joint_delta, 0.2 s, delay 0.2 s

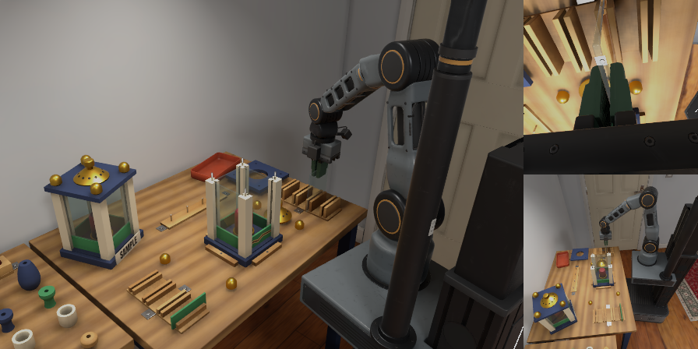R joints 12 7 124 1 49 -114, 406 -73 904, 1 1 -100, -98 -20 -1, 5. Torso joints 414. Base. Camera -392 776 1516, 69 -55 -48, -61 -79 2

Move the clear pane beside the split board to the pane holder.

R500502501500498500516 B500500500
